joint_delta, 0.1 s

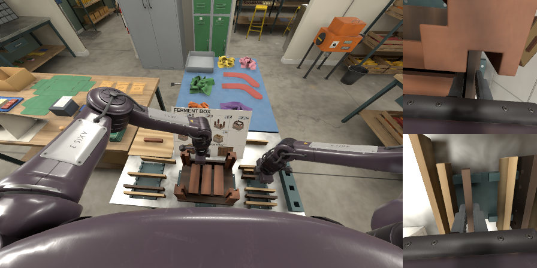R joints 76 62 -123 106 -48 -18 44, 347 -300 46, 0 0 -100, -100 7 0, 11. L joints 83 4 -123 82 -57 -2 74, 427 0 75, 0 1 -100, 100 -8 0, 19. Torso joints 883. Base. Head 0 55. Camera 128 -3 763, 57 0 -82, 0 -100 0

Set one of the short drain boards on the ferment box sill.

R508509503510488501501489 L508504506511493501504500 B500500500 E500500
